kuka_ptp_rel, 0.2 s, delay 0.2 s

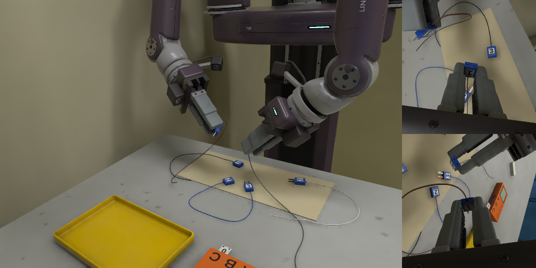R joints 11 7 97 62 98 50 -67, 412 -83 121, 40 70 -60, 38 47 80, 15. L joints -6 59 17 99 -94 -46 151, 397 -6 80, -8 -71 -70, -77 49 -41, 15. Torso joints 817. Camera 924 159 356, -81 -43 -41, -44 89 -6

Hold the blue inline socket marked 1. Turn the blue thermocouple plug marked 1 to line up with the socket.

R: PTP_REL {A1 -1.85, A2 -7.36, A3 0.92, A4 6.34, A5 2.58, A6 -0.15, A7 11.14}
R: GRIP(0.0)
L: PTP_REL {A1 -0.03, A2 -3.66, A3 -1.31, A4 3.64, A5 -1.18, A6 -0.11, A7 1.80}
L: GRIP(0.0)
SET_torso({t1 -24.1})
